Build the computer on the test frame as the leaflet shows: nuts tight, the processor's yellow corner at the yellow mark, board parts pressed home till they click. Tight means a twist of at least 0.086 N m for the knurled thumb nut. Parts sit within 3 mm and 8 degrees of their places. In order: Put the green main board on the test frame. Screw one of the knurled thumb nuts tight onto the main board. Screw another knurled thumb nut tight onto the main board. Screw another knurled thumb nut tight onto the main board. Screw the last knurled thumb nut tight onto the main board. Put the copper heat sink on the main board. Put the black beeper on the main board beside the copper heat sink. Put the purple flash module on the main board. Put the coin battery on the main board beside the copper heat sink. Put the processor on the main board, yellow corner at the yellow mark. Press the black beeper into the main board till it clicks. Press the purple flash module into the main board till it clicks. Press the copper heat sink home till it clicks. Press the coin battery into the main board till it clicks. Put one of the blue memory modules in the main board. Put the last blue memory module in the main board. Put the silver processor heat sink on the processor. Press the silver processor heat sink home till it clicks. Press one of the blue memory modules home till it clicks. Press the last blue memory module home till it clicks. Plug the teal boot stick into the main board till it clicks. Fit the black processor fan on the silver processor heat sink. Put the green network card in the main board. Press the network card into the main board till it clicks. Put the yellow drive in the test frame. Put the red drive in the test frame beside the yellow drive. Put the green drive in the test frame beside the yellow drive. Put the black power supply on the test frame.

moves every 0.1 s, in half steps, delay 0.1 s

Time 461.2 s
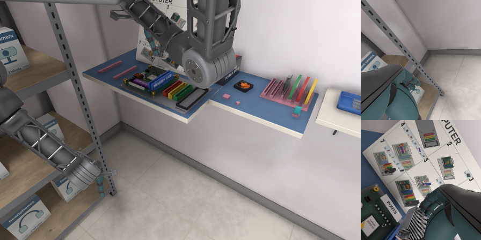C540 R480586458526595486545500589051t514513625i523579625m506579625r490543556e513556375 L427682376500600500534500406096t515512623i521394624m504394625r487393622e387558360

R461572515502520501500e479484542
R481558509502512501500e500488533
R495538503e504494516
R498522499
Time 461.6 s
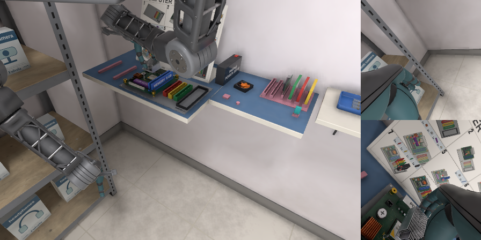C540 R473600460525595483557499582051t514513625i523579625m506579625r490543556e510554382 L427682376500600500534500406096t515512623i521394624m504394625r487393622e387558360

hold
hold
hold
hold
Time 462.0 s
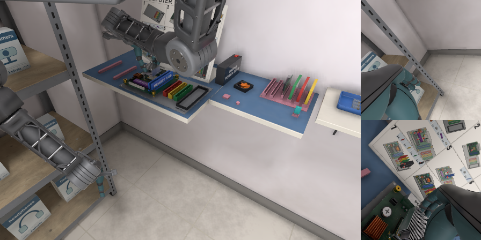C540 R472602460525595483557500582051t514513625i523579625m506579625r490543556e510554382 L427682376500600500534500406096t515512623i521394624m504394625r487393622e387558360

R499504502499502502500
R498508501499504502500e503496511
R498510501e509494515
R501508502e509496513
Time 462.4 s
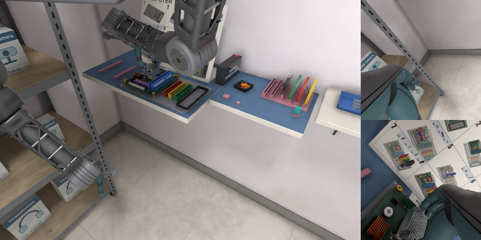C540 R472603460524596483558500581051t514513625i523579625m506579625r490543556e511553383 L427682376500600500534500406096t515512623i521394624m504394625r487393622e387558360

R502510501e505498505
R500510500
R498516499
R500518500
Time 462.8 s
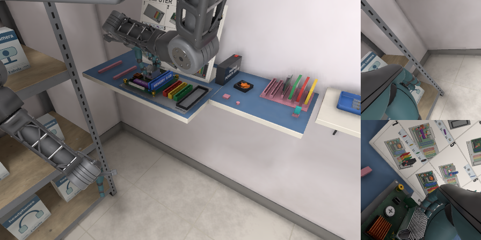C540 R472606461524596483558500581051t514513624i523579625m506579625r490543556e511553384 L427682376500600500534500406096t515512623i521394624m504394625r487393622e387558360

R500514500
hold
R498500499
hold
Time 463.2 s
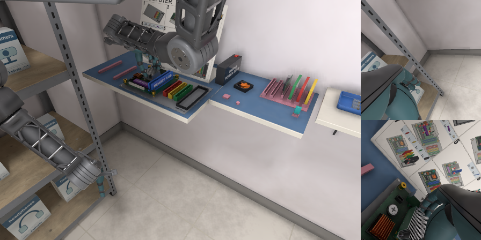C540 R472607461524596483558500581051t513513624i523579625m506579625r490543556e511553384 L427682376500600500534500406096t515512623i521394624m504394625r487393622e387558360

Rt505546485i499476494m499477493
Rt501517498i500492499m500492499
Rt500499500i500501500m500501500
Rt500497500i499503500m500503500
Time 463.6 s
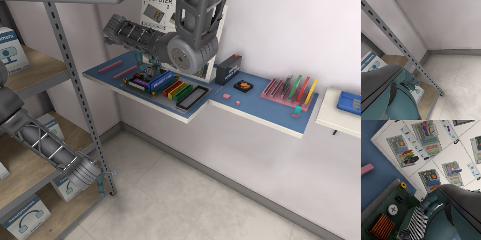C540 R472607461524596483558500581054t513512625i524580625m506580626r490543556e511553384 L427682376500600500534500406096t515512623i521394624m504394625r487393622e387558360

Rt500495499i499505500m500504499
Rt501489499i500512500m500511500r500498504
Rt501493500m500510500r500497506
Rt501498500i500503500m500504500r500498508
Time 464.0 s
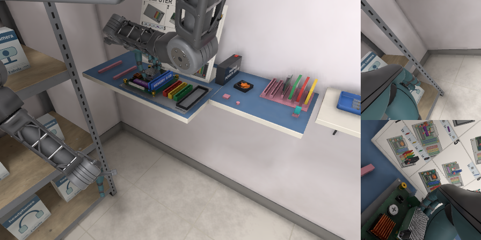C540 R472607460523596483558501581071t514503624i523589626m506589625r490541559e511553384 L427682376500600500534500406096t515512623i521394624m504394625r487393622e387558360

Rt501503501i500499500
Rt501504500i500498499m500499500r500500504
R502498501
R502486501r500500502
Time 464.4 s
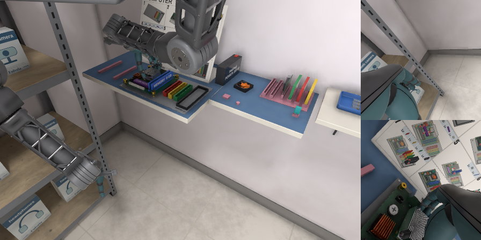C540 R472607460524596483558500581067t515506624i523588625m506588625r490541565e511553384 L427682376500600500534500406096t515512623i521394624m504394625r487393622e387558360

R502472501i500499500
R500458500m500499500
R500456500
R500470500
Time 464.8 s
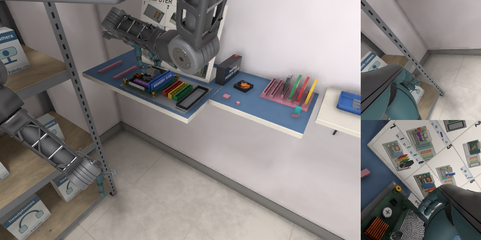C540 R472600460523596483558500581066t515507624i523587625m506588625r490541566e512553384 L427682376500600500534500406096t515512623i521394624m504394625r487393622e387558360

hold
hold
hold
Rt505502501i501504500
Rt529517500i501514499m500511501r500499507
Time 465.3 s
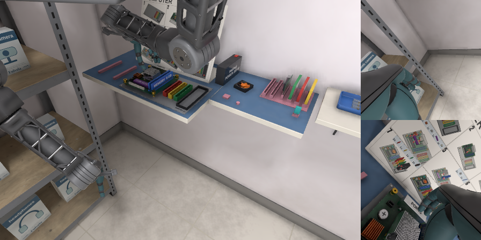C540 R472598460524596483558500581066t516507624i523587625m506587625r490541566e512553384 L427682376500600500534500406096t515512623i521394624m504394625r487393622e387558360

Rt551542488i502537488m500530499r499506531
Rt551565469i502546477m499551488r495546553
Rt522574455i502536478m498551478r494598529
Rt492560460i501521484m498535478r494592504
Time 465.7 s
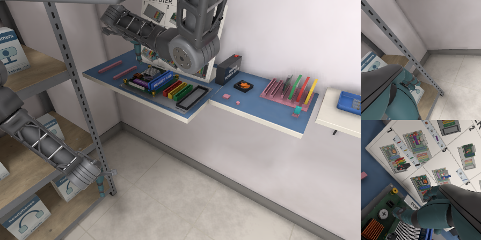C540 R472598460524596483558500581052t576568598i526633606m505637616r488584621e512553384 L427682376500600500534500406096t515512623i521394624m504394625r487393622e387558360

Rt483535476i501510491m499514489
Rt493510492i499501499m500502498
Rt496495505i493478518m499480515r500495504
Rt493479513i490446529m499427518r502456517
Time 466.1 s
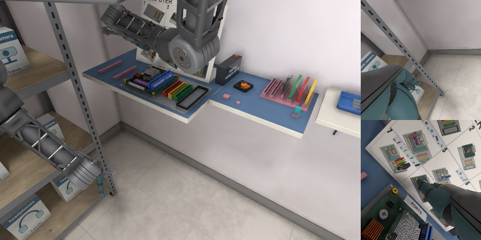C540 R472598460524596483558500581027t561599577i525637604m504646609r483638605e512553384 L427682376500600500534500406096t515512623i521394624m504394625r487393622e387558360

Rt481466512i493419523m501400485r505413497
Rt469456502i497428508m503418456r506413460
Rt471463494i500455497m503463453r505448446
Ri500484497m501493477
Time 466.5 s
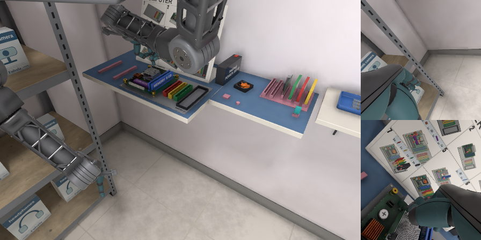C540 R472598460524596483558500581000t532556585i517553626m506544582r489541579e512553384 L427682376500600500534500406096t515512623i521394624m504394625r487393622e387558360

Rt489488497i501494498m500499492
Rt497498498i501496499r500500497
Rt497498498i500498500
R500498500504500501500
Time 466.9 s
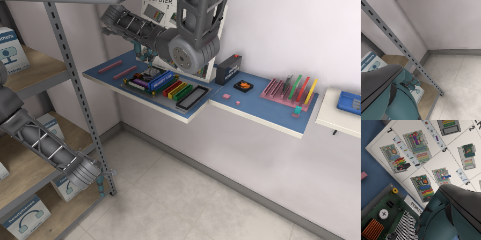C540 R472598460524596483558500581000t522545582i517548625m506543574r490540566e512553384 L427682376500600500534500406096t515512623i521394624m504394625r487393622e387558360

R501498498512500503500
R502500494519498505500
R504502491527498507500
R506500491531496508500
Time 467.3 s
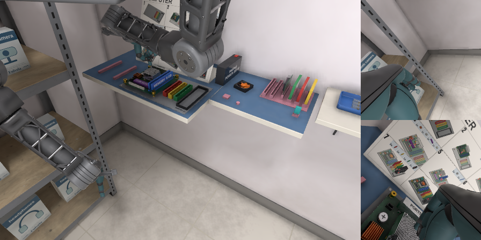C540 R472598460520598495558492581000t521544580i517547624m506543574r490540566e516554380 L427682376500600500534500406096t515512623i521394624m504394625r487393622e387558360

R506502491531496508500e541508469
R504508493529498508500
R503512495523498506500
R502514494517498505500
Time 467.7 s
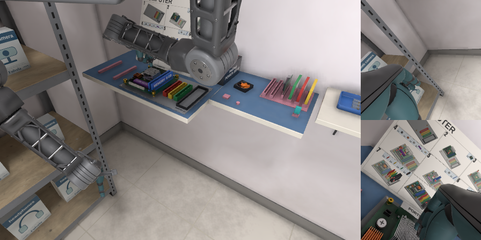C540 R473600459515598516557479579000t521544580i517547624m506543574r490540566e523556374 L427682376500600500534500406096t515512623i521394624m504394625r487393622e387558360

R503510497
R501506498
hold
hold
hold
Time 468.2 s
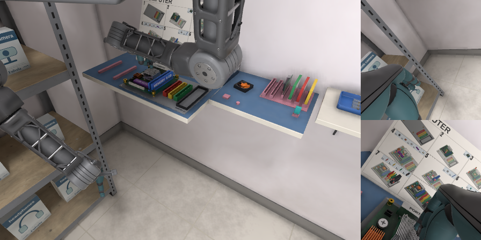C540 R473601459514597519557476579000t521544580i517547624m506543574r490540566e524556372 L427682376500600500534500406096t515512623i521394624m504394625r487393622e387558360

R500510500502500499500
R501520498
R500526494
R500524492
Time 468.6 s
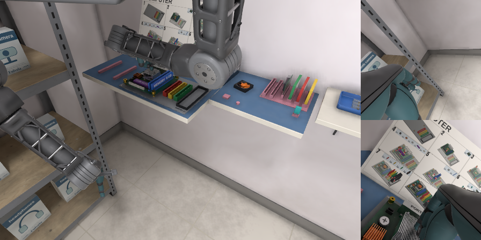C540 R473604458515597520556475579000t521544580i517547624m506543574r490540566e524556371 L427682376500600500534500406096t515512623i521394624m504394625r487393622e387558360

R500522492
R499530487i500502501
R500538485
R500544484
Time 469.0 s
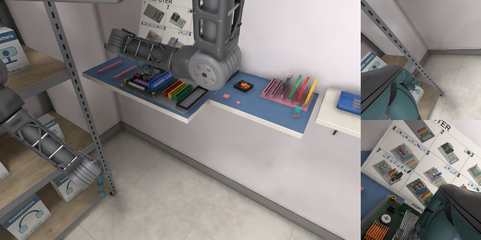C540 R473605458514596523557473578000t521544580i517549625m506543574r490540566e523556370 L427682376500600500534500406096t515512623i521394624m504394625r487393622e387558360

R502546484
hold
hold
Ri500498499
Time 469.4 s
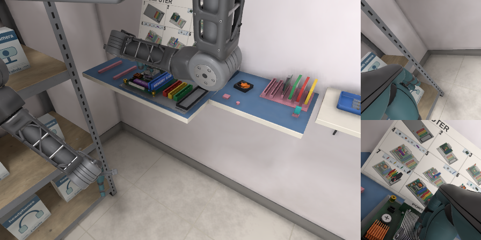C540 R473605458514596524557472577000t521544580i517550625m506543574r490540566e523557370 L427682377500600500534500406096t515512623i521394624m504394625r487393622e387558360

R503542488
R503528495i501497499
R504510501e503498511
R503492503e505496514
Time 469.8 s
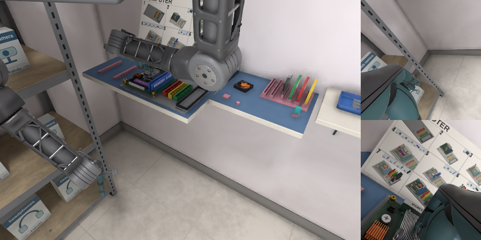C540 R473604458515596522557473578000t521544580i517549625m506543574r490540566e524557371 L427682376500600500534500406096t515512623i521394624m504394625r487393622e387559360

R503474505i500497499
R506466502i500499500
R510474492
R518482478i500501500
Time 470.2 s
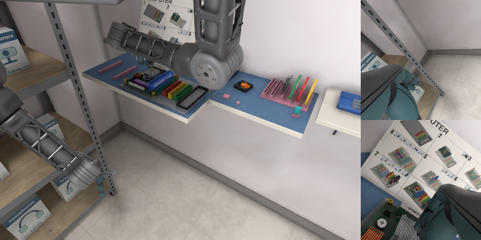C540 R474599458515597521556475579000t521544580i517547624m506543574r490540566e526556371 L427682376500600500534500406096t515512623i521394624m504394625r487393622e387558360

R527484468
R532496463500498500500
R530510464
R522518473i500502501
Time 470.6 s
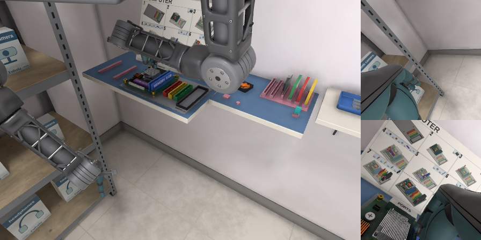C540 R480598451514597521556475579000t521544580i518545624m506543574r490540566e532556365 L427682376500600500534500406096t515512623i521394624m504394625r487393622e387558360

R513518483
R506512491
Ri499501500
hold
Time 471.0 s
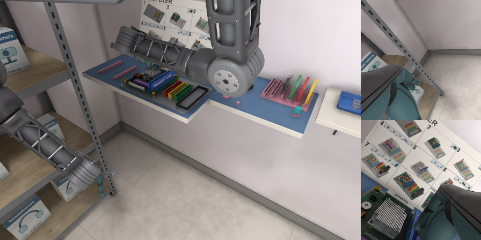C540 R482601448514597521556475579000t521544580i518547624m506543574r490540566e534556363 L427682376500600500534500406096t515512623i521394624m504394625r487393622e387558360

hold
R500512500
R500522500
R501526496
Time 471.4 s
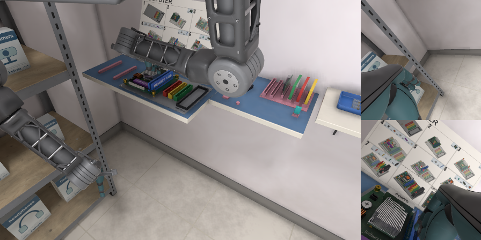C540 R482603448514597520556475579000t521544580i518545624m506543574r490540566e534556363 L427682376500600500534500406096t515512623i521394624m504394625r487393622e387558360

R500522494e504500501
R499516496i500502501
R502514494i500501500
Ri500502501
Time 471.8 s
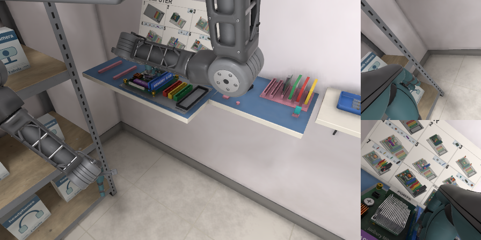C540 R482604448514597522556474579000t521544580i518546624m506543574r490540566e534556363 L427682376500600500534500406096t515512623i521394624m504394625r487393622e387558360

Ri499502501
Ri499503501
R502516492
R503524490i499503501
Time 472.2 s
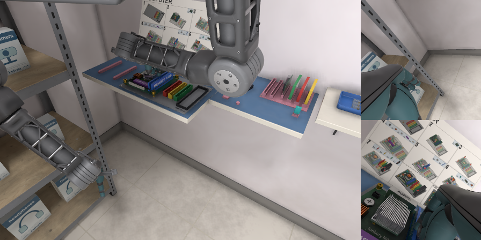C540 R482604448514597522556474579000t521544580i517547624m506543574r490540566e534556363 L427682376500600500534500406096t515512623i521394624m504394625r487393622e387558360

R506530487
R507538483
R507544481
R507544481i499503501
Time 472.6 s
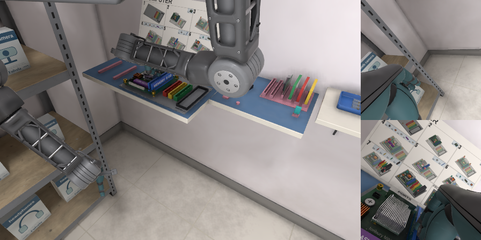C540 R481605448513596524556473578000t521544580i517548624m506543574r490540566e534556362 L427682377500600500534500406096t515512623i521394624m504394625r487393622e387558360

hold
R508544484
hold
R510542486
R508526492
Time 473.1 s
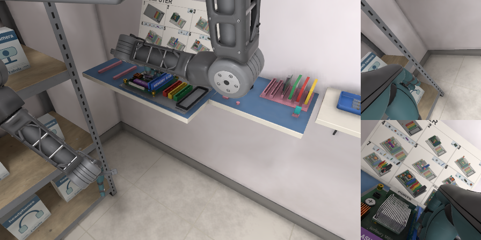C540 R481605448513596524556473578000t521544580i517549625m506543574r490540566e534556362 L427682377500600500534500406096t515512623i521394624m504394625r487393622e387558360

R509510498
R508492502i500501500
R505476503
R503468505i500501500
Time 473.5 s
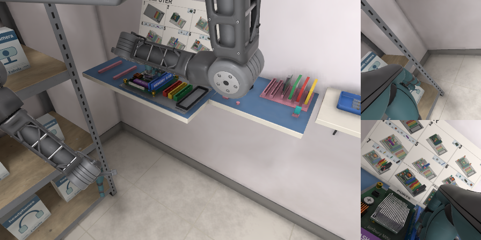C540 R482602448514597521556475579000t521544580i517549625m506543574r490540566e534556362 L427682376500600500534500406096t515512623i521394624m504394625r487393622e386559360

R504474501i500498500
R507480496i500497499
R510486492
R510496494i500499500
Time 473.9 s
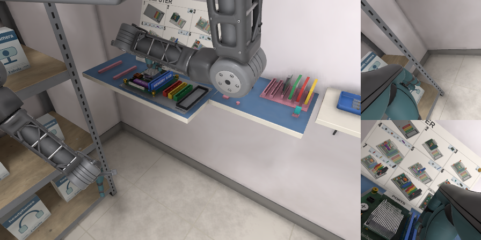C540 R483598447514597521556475579000t521544580i517547624m506543574r490540566e536556362 L427682376500600500534500406096t515512623i521394624m504394625r487393622e386558360

R510510494e515496500
R508518494i500501500
R505518497
R502512499
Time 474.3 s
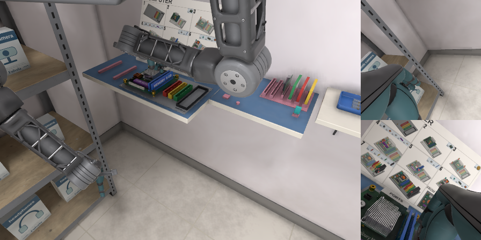C540 R485600446514597521556475579000t521544580i518546624m506543574r490540566e538555361 L427682376500600500534500406096t515512623i521394624m504394625r487393622e386559360

hold
Ri500502501
hold
R500502500
